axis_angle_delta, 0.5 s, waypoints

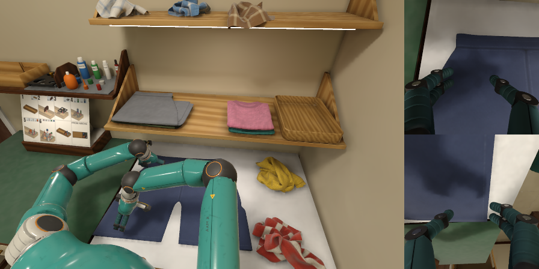R 305 221 858, -10 33 -94, -96 -29 0, 66, tips 0 -42 146, 12 41 147, -12 41 147. L 602 298 844, 45 14 -88, 30 -95 0, 66, tips 0 42 146, 12 -41 147, -12 -41 147. Base. Camera 26 -250 1601, 72 34 -60, 42 -91 -1

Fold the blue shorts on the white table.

right position: -3.4 10.3 -5.4; rotation: -0.18 0.98 0.05 3.7; gripper: 6.6; thumb: 0.0 0.0 0.0; index: 0.0 0.0 0.0; middle: 0.0 0.0 0.0
left position: 10.1 2.3 -3.5; rotation: 0.15 0.99 0.01 8.7; thumb: 0.0 -0.1 0.0; index: 0.0 0.0 0.0; middle: 0.0 0.0 0.0
base: 0.0 0.0 0.0
